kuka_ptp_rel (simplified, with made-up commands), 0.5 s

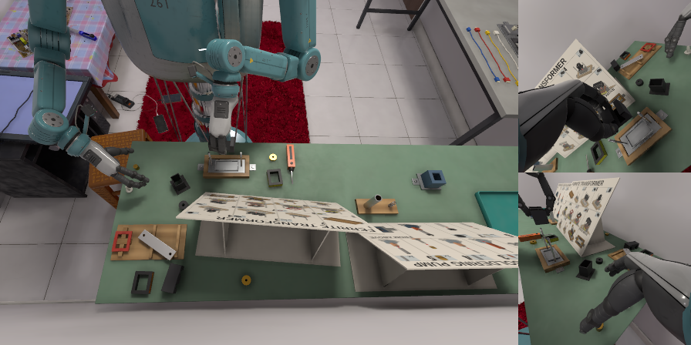R joints 4 31 -14 96 73 -61 -15, 371 -170 871, -29 50 -82, 87 50 0, 96, tips 15 -12 123, 21 106 124, 4 106 125. L joints 11 19 -47 133 -9 -98 44, 343 89 965, 2 2 -100, -100 7 -2, 26, tips 16 -26 124, 24 -67 125, 6 -67 125. Torso joints 418. Base. Camera 713 150 1558, -42 6 -90, 2 100 6

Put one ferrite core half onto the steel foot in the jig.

L: PTP_REL {A1 -5.08, A2 2.09, A3 -0.78, A4 -9.54, A5 -3.08, A6 12.92, A7 6.26}
L: GRIP(11.4)
